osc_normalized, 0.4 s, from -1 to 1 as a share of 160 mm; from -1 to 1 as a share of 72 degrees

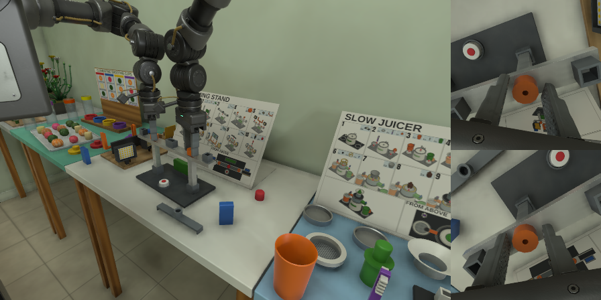R 449 -36 164, 0 0 -100, 14 99 0, 39. L 414 150 162, 0 0 -100, 38 93 0, 39. Base. Camera 109 -587 448, 60 69 -41, 76 -64 2

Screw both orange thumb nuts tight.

[0.002, 0.002, 0.001, 0.000, 0.000, 0.003, 0.44, 0.001, 0.002, -0.001, 0.000, 0.000, 0.004, 0.44, 0.000, 0.000, 0.000]
